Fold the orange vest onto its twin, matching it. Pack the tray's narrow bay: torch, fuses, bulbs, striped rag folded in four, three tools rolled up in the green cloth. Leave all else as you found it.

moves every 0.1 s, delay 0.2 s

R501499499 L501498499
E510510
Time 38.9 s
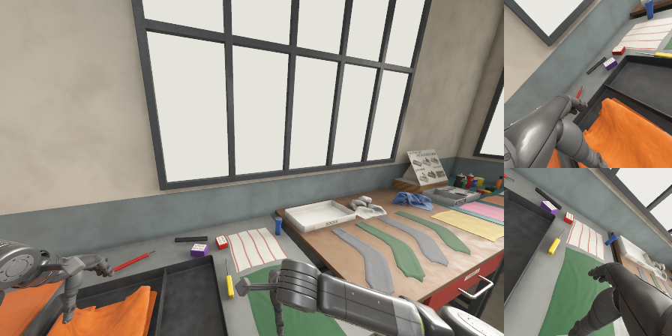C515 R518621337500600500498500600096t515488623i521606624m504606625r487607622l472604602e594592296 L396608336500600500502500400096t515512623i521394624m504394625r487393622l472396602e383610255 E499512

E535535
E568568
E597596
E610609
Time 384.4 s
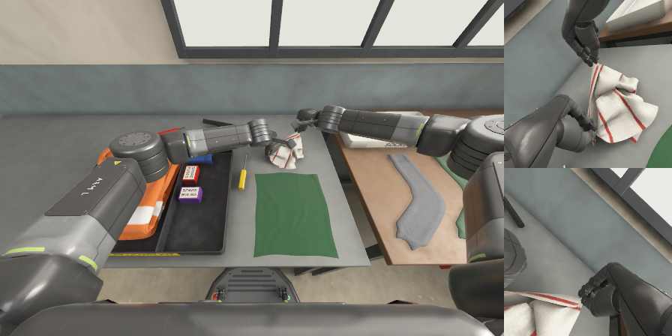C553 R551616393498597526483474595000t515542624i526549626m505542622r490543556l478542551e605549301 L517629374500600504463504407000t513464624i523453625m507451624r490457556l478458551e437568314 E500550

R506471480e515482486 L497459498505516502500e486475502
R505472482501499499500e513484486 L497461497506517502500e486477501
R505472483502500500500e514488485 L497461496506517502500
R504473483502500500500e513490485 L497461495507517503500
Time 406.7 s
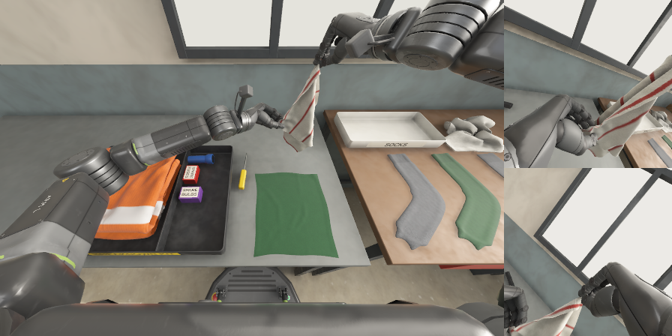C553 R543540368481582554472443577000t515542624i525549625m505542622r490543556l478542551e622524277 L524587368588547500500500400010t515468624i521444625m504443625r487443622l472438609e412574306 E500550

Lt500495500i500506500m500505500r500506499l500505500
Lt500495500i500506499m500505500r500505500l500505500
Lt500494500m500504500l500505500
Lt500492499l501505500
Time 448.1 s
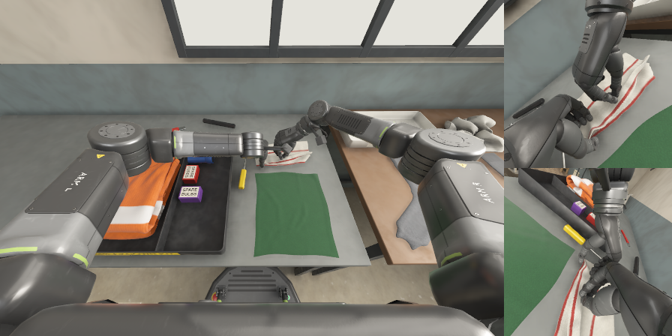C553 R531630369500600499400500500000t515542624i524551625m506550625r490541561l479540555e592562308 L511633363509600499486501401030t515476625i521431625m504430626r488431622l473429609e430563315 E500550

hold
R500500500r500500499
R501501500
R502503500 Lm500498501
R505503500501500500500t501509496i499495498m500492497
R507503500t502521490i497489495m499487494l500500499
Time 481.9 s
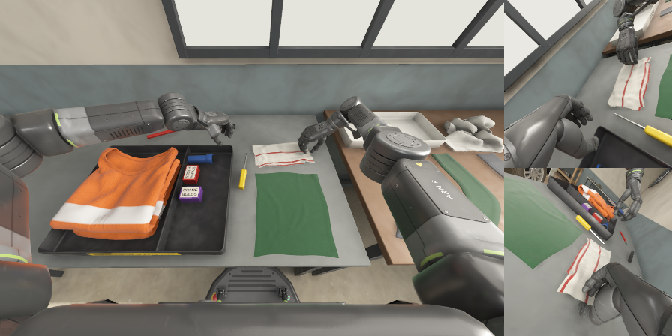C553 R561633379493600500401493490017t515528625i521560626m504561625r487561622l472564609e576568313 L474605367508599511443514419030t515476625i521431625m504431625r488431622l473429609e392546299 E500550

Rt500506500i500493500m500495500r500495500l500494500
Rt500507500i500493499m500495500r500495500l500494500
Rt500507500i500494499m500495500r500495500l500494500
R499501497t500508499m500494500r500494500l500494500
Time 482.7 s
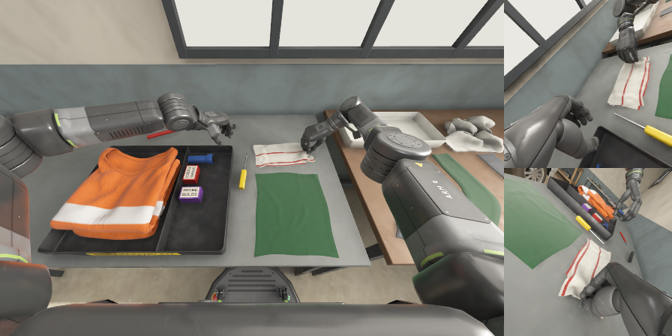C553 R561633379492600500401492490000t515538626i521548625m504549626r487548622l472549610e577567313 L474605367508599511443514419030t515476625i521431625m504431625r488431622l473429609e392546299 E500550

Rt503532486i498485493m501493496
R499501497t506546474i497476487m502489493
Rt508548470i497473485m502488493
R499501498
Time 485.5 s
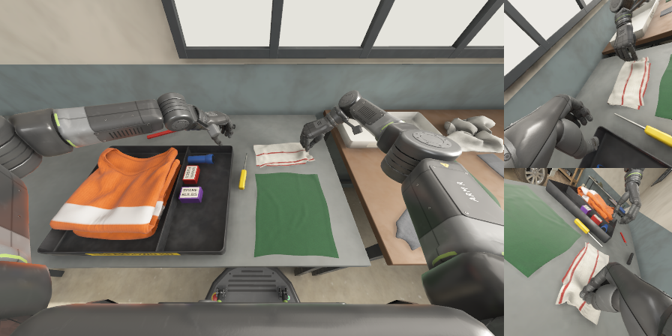C553 R559627378495600499401495489000t514549624i522549625m504546624r487547622l472549610e586564310 L474605367508599511443514419030t515476625i521431625m504431625r488431622l473429609e392546298 E500550

Rm500504501
Rt501508496i499492497m500500499
R499499499t502514494i498489496m500499499
Rt502514494i499490496
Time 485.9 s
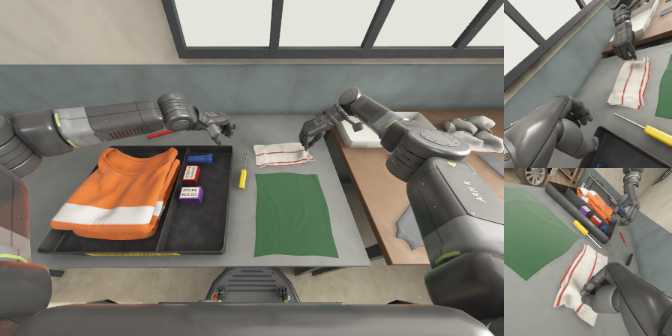C553 R558625378496600499401496490000t515546624i522553626m504548624r487551622l473552610e588563310 L474605367508599511443514419030t515476625i521431625m504431625r488431622l473429609e392546298 E500550

Rt502509496i499492497m499500500
Rt501502498i500495498m499502501
Rt500497500i499498500m499503502
hold
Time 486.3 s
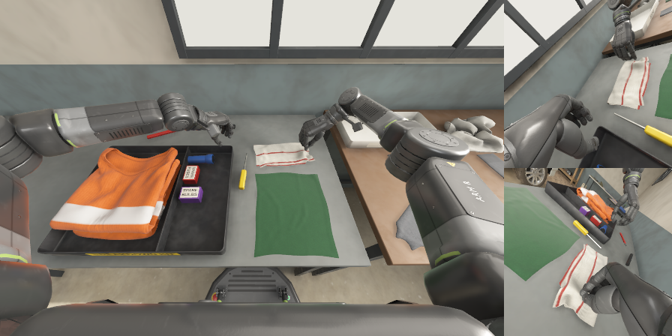C553 R558625378496600499401496489000t514547623i523552626m503548624r487551622l473553610e588563310 L474605367508599511443514419030t515476625i521431625m504431625r488431622l473429609e392546298 E500550

Rt500500499i500497499
R501497498500501499500t500498500i500501500m499504501r500503500l499503500 L502500500500501500500t500505500i500494500m500494500r500494500l500494500
R502495497500503499500t500487501i501511501m499513501r500512501l498512501 L506500500499504501500
R503492496500506499500t501477501i501520501m499523502r500517500l499516501 L512502501499507501500m500496500
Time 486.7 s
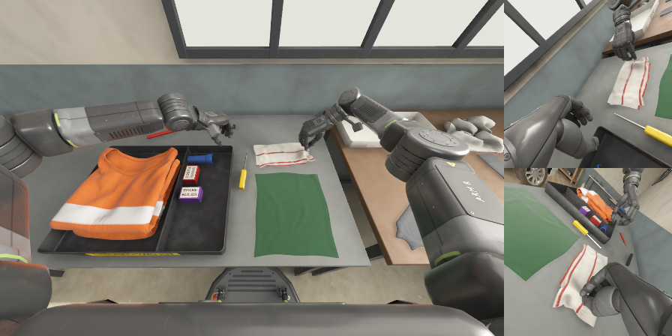C553 R558625378496600499401496490000t514544623i523552626m503551626r487552622l473553610e588563310 L475605367508599511443514419033t515477625i521430625m504429625r488429622l473427609e392546299 E500550

R504490495499509500500t501477501i500517500m500516500r500519500l500515500 L517502503499510501500
R505487494498513499500i499513499m501512499r500512499 L522505504499513501500
R506485494497516499500t500494500m502505499r500507499l501508499 L525506506499516501500
R506483493496517499500i499503499l501506499 L528507506499517501500
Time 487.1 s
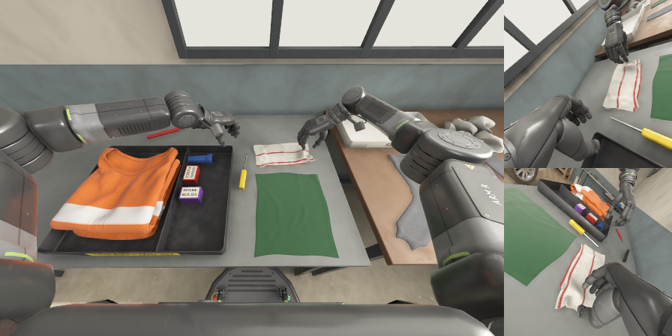C553 R560623376497600498400497499034t515521624i523570627m502570627r487571622l472570610e594561307 L480606368508599509434512425040t515481625i521425625m504425625r488425622l473423609e395546301 E500550

R506483492495518500500r500501500 L528508506499517502500
R506483492495518500500m500500499e520487487 L526509505499517502500
R506482492495518500500t500501500i499500500m500500499e518486489 L524508505500516501500
R506483492494517501500e515488489 L522508504500515501500
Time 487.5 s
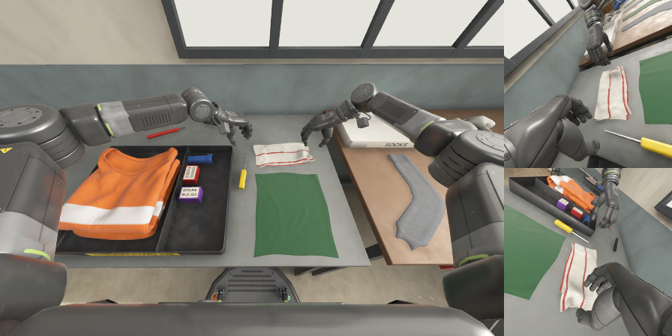C553 R562616373497600492403499526042t515518624i522575625m504574626r487575621l472577609e606556300 L492610371507600504417508445040t515481625i521425625m504425625r488425622l473423609e407550309 E500550

R505483493494517502500 L520509503500513501500
R504483493494517503500 L518509503500512501500
R504483492494517504500 L516510502500511501500
R504483492493517504500 L514509502500510501500
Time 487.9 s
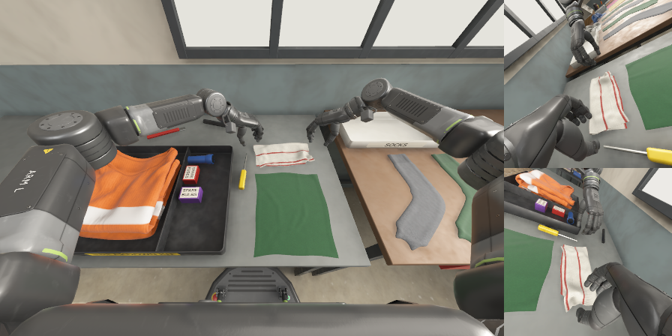C553 R564610371493599486411500545041t515519624i521575625m504574625r487575621l472577609e611553296 L499613372506600503409507459040t515481625i521425625m504425625r488425622l473423609e415555312 E500550

R503482491493516505500 L513509502500509501500
R503483491493516506500 L512509502500509501500
R503483491493515507500 L512509501500509501500
R503484492492515508500 L511509501500508501500
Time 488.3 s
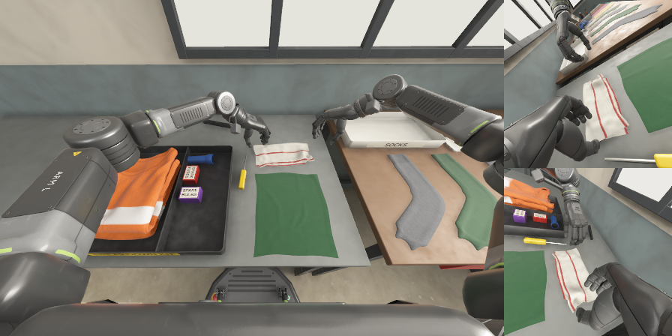C553 R566603367482596479426500567041t515519624i521575625m504574625r487575621l473577609e617550290 L506618374505600501404505474040t515481625i521425625m504425625r488425622l473423609e426561314 E500550

R503485492493514509500e510495487 L509510501500507501500
R503486493493514509500 L508510501500506501500
R503486493493514509500 L507511501500505501500
R502487494493514510500 L506512499500504500500
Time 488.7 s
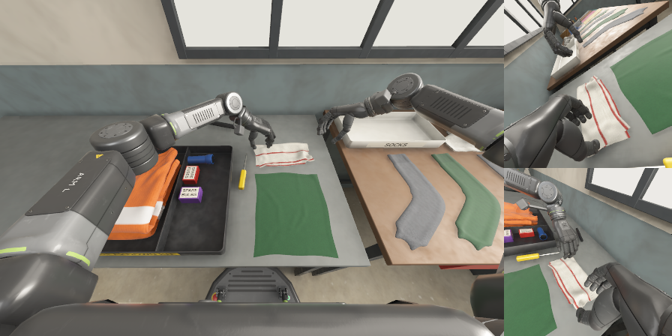C553 R567597365466591475440500580041t515519624i521575625m504574625r487575621l473577609e621548284 L510622375503600500401503484040t515481625i521425625m504425625r488425622l473423609e434564315 E500550

R502489495494514510500 L503512499500503500500
R501491497495513510500 L501511499
R500493498496511509500 L500511499
R500495499497508507500 L500510499
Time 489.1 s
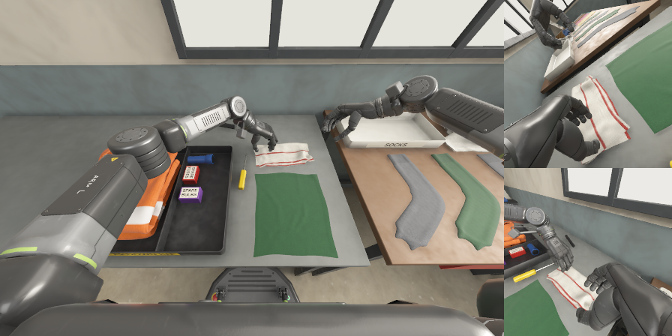C553 R567593363451584475455500589041t515519624i521575625m504574625r487575621l473577609e624548280 L512627375503600500401503488040t515481625i521425625m504425625r488425622l473423609e438566315 E500550

R500496499498506506500 L499507500
L499504499
hold
hold
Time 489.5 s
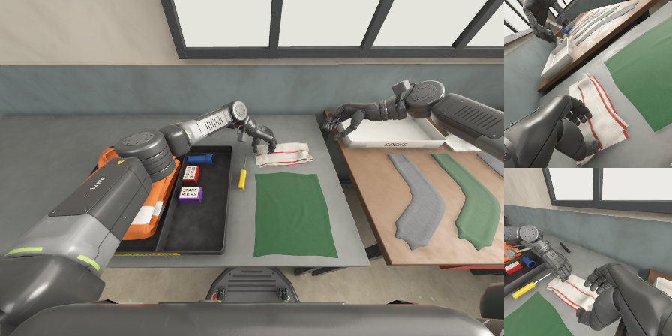C553 R567592363441577478465500594041t515519624i521575625m504574625r487575621l473577609e626549277 L512631375503600500401503488040t515481625i521425625m504425625r488425622l473423609e440569315 E500550

R499499499500500500500 L499499499
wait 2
L498501499500500501500
L497503499e502497501
Le501497501
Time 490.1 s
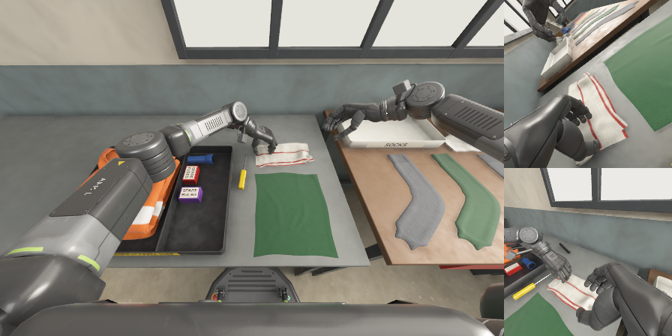C553 R567592363440577478465500594041t515519624i521575625m504574625r487575621l473577609e626549277 L512632375503600500401503488040t515481625i521425625m504425625r488425622l473423609e441569315 E500550

hold
hold
hold
hold
hold
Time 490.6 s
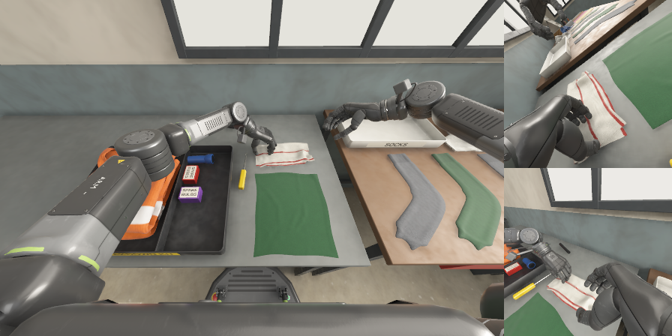C553 R567591363440577478465500594041t515519624i521575625m504574625r487575621l473577609e626549277 L511632375502600500401502488040t515481625i521425625m504425625r488425622l473423609e441568315 E500550

L498498499
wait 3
L499499499
L499501499
L500503499
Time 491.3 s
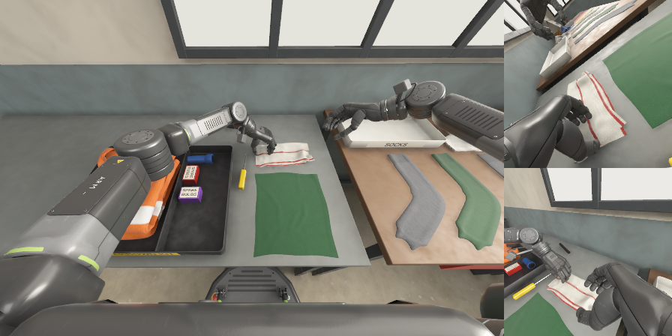C553 R567591363440577478465500594041t515519624i521575625m504574625r487575621l473577609e626549277 L511632375502600500401502488040t515481625i521425625m504425625r488425622l473423609e440568315 E500550

L500504499
L500504499
L499505498
hold
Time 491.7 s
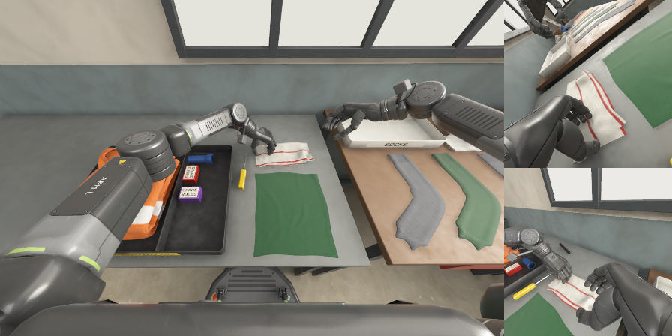C553 R567591363440577478465500594041t515519624i521575625m504574625r487575621l473577609e626549277 L511633375502600500401502488041t515481625i521425625m504425625r488425622l473423609e441569315 E500550

hold
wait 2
Lt501495500i500503500m500504500r500503500l500503500
Lt501493500i500504500m500505500r500505500l500505500
Li500504500m500505500r500505500l500505500
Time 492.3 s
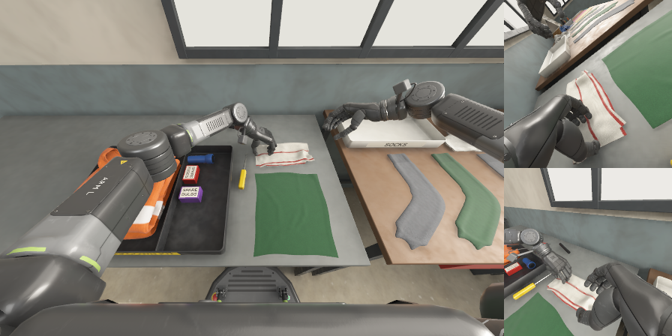C553 R567592363440577478465500594041t515519624i521575625m504574625r487575621l473577609e626549277 L511633376501600500401501488041t515482625i521425625m504425625r488425622l473423609e442569315 E500550

Li500504500m500505500r500505500l500505500
Lt500494500i500504500m500505500r500505500l500505500
Li500504500m500505500r500505500l500505500
L499504498t500494500i500504500m500505500r500505500l500505500
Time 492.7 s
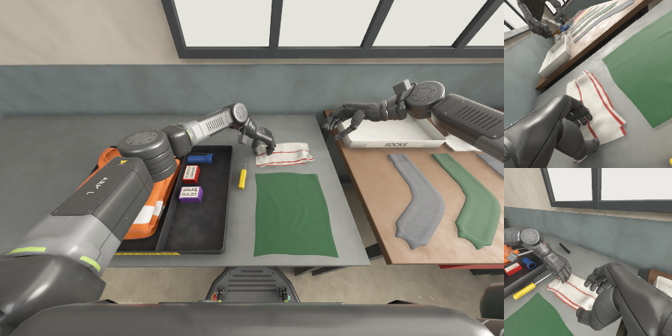C553 R567591363440577478465500594041t515519624i521575625m504574625r487575621l473577609e626549277 L511633376501600500401501488032t515478625i521430625m504431625r488430622l472429609e442569315 E500550

Lt501493500i500504500m500505500r500505500l500505500
Li500504500m500506500r500505500l500505500
Lt501493499i500504500m500506499r500505500l500505500
Lt500493499i500505500m500506499r500505500l500505500
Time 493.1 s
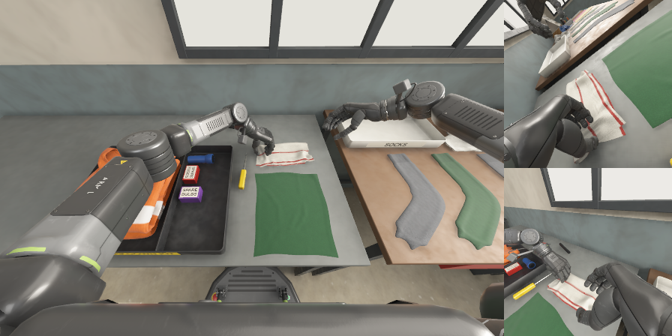C553 R567591363440577478465500594041t515519624i521575625m504574625r487575621l473577609e626549277 L511633376501600500401501488022t514474625i521435625m504438626r488437622l472435609e442569315 E500550

Lt500494500i500505500m500505500r500505500l500505500
Lt500495500i500505500m500504500r500505500l500505500
Lt501495500i500505500m500505500r500505500l500505500
Lt501494500i500505500m500505500r500505500l501505500
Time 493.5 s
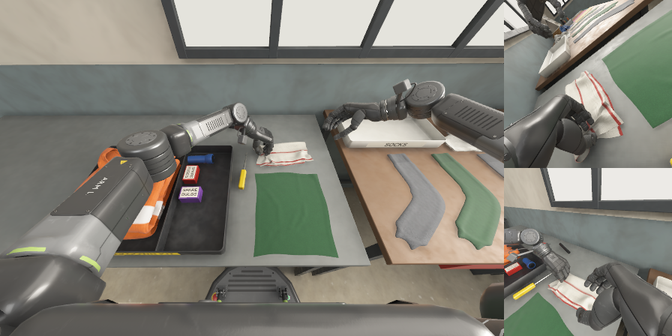C553 R567591363440577478465500594041t515519624i521575625m504574625r487575621l473577609e626549277 L511633376502600500401502488010t514467624i521441625m504445625r488443622l472442609e442569315 E500550

Lt501494500i500505500m500505500r500505500l501506500
Lt501499499i500506499m500506499r500505500
Li500506499
Li500506499m500503499
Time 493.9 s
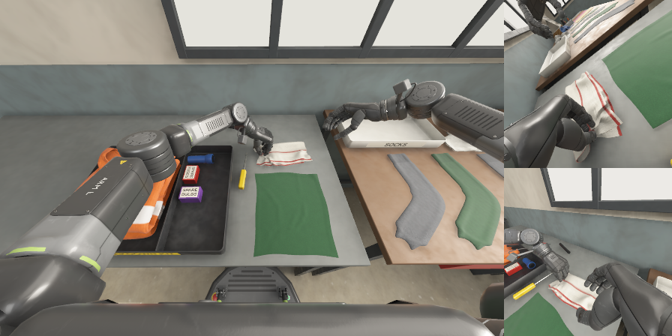C553 R567591363440577478465500594041t515519624i521575625m504574625r487575621l473577609e626549277 L511633376502600500401502488002t514465626i521447626m504449627r488450622l472449609e442569315 E500550

Lt502476493i499509496m501506497
L497505498t505460482i498517491m501510494
R499498499 Lt507451471i497521487m502514491
Lt507452470i497524486m503515491
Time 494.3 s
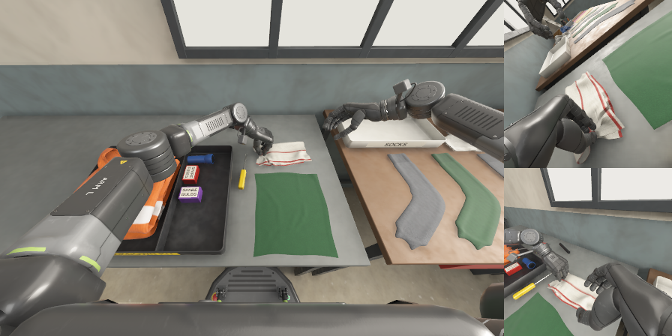C553 R567591363440577478465500594041t515519624i521575625m504574625r487575621l472577609e626549277 L511633375502600500401502488000t515465625i521452625m504451626r488453622l473451609e441569315 E500550

Lt508453471m503514492
hold
hold
Lm501515492
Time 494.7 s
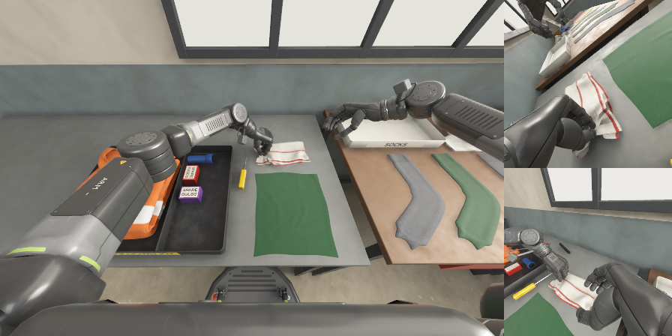C553 R567591363440577478465500594041t515519624i521575625m504574625r487575621l473577609e626549277 L511633376502600500401502488000t515461624i522448626m503452625r488453622l473451609e442569315 E500550

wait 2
Li496527486
L498505498
hold
Lt507453471
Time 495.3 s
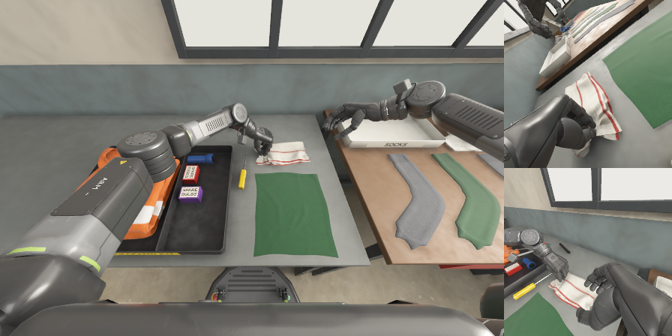C553 R567591363440577478465500594041t515519624i521575625m504574625r487575621l473577609e626549277 L511633376502600500401502488000t515461624i522448626m504452626r488453622l473451609e441569315 E500550

Li496527486
hold
hold
Lt507452470i496527485
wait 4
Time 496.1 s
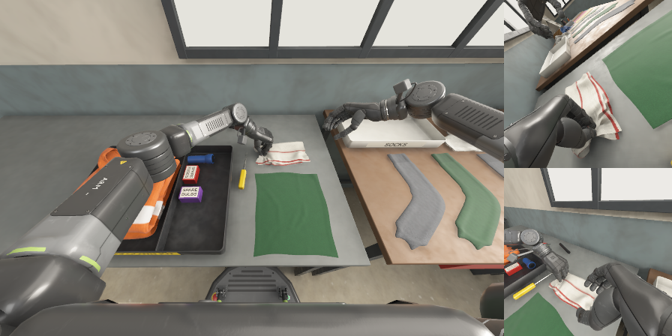C553 R567591363440577478465500594041t515519624i521575625m504574625r487575621l473577609e626549277 L511633376502600500401502488000t515461625i522449626m504452626r488453622l473451609e441569315 E500550

hold
L499498499
L499496499500500501500
L500491499
L501485498
L502479498
L503478499
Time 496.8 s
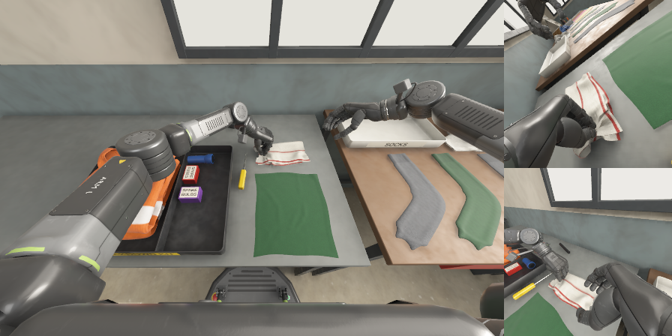C553 R567591363440577478465500594041t515519624i521575625m504574625r487575621l473577609e626549277 L512631375501600500401501488000t515460625i522449626m504451626r488453622l473451609e441567315 E500550

L503480499500499500500
L504481499
L504481498502498501500
L505481498503498501500
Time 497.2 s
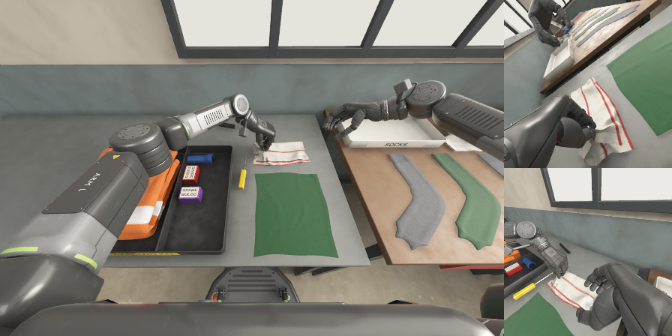C553 R567591363440577478465500594041t515519624i521575625m504574625r487575621l473577609e626549277 L513623375501600500401501488000t515460625i522449626m504451626r488453622l473451609e440563316 E500550

L506481498503498501500e499485502
L507482498503498500500
L506484498503498500500
L504489498503498500500
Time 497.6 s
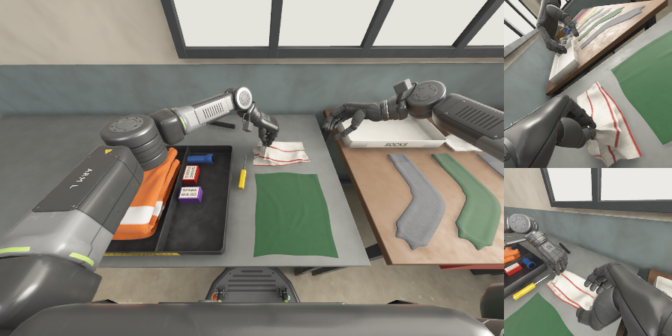C553 R567591363440577478465500594041t515519624i521575625m504574625r487575621l473577609e626549277 L516616375500600504401500485000t515460625i522449626m504451626r488453622l473451609e438558317 E500550

L502493498
hold
hold
hold
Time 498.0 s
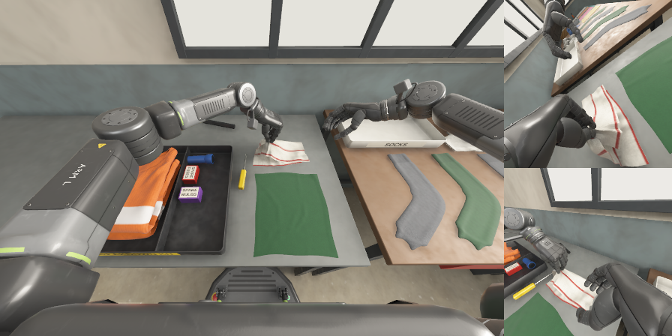C553 R567591363440577478465500594041t515519624i521575625m504574625r487575621l473577609e626549277 L517613375500600507401501483000t515460625i522449626m504451626r488453622l473451609e438556317 E500550

Lt507461473
hold
Li496526486
hold
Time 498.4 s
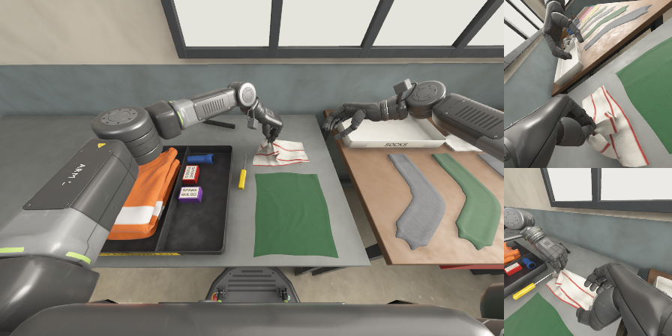C553 R567591363440577478465500594041t515519624i521575625m504574625r487575621l473577609e626549277 L517613375500600507401501483000t515454623i522450626m504452626r488453622l473451609e438556317 E500550

hold
hold
L499499499
hold
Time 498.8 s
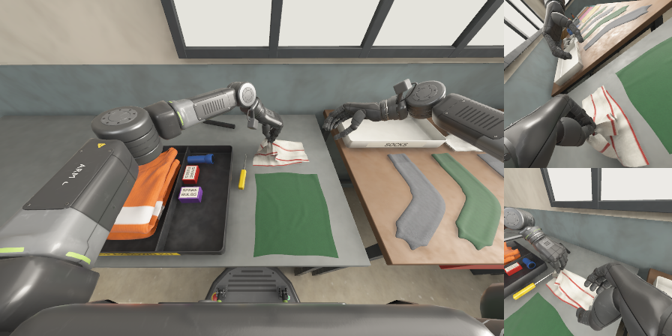C553 R567591363440577478465500594041t515519624i521575625m504574625r487575621l473577609e626549277 L517613375500600507401501483000t515453623i522449626m504452626r488453622l473451609e438556317 E500550

hold
hold
hold
L498501499499500500500
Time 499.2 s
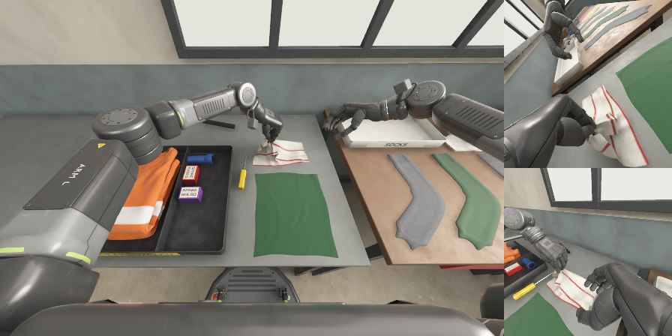C553 R567591363440577478465500594041t515519624i521575625m504574625r487575621l473577609e626549277 L517613375500600507401501483000t515453623i522449626m504452626r488453622l473451609e438556317 E500550

L496505499498501500500
L494509500497502500500
L493511500497502499500
L493512500497502499500
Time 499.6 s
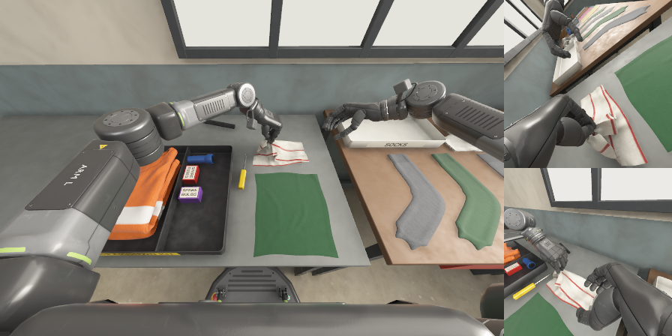C553 R567591363440577478465500594041t515519624i521575625m504574625r487575621l473577609e626549277 L517614375500600505401500484000t515453623i522449626m504452626r488453622l473451609e438557317 E500550

L494514500497502499500
L496515499498502499500
L497514499
L498514499500501499500
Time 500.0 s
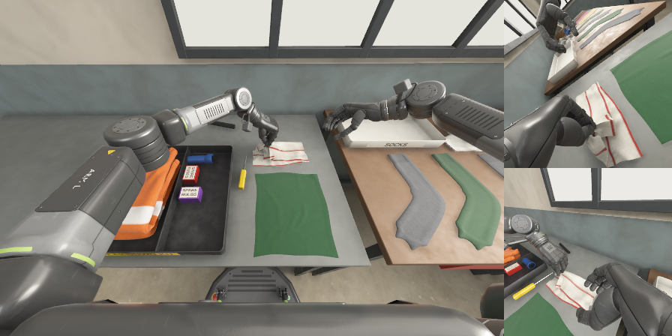C553 R567591363440577478465500594041t515519624i521575625m504574625r487575621l473577609e626549277 L515620375501600501401501487000t515453623i522449626m504452626r488453622l473451609e440561316 E500550

L499514499500501498500
L499515499
L498514499501500498500
L499511499
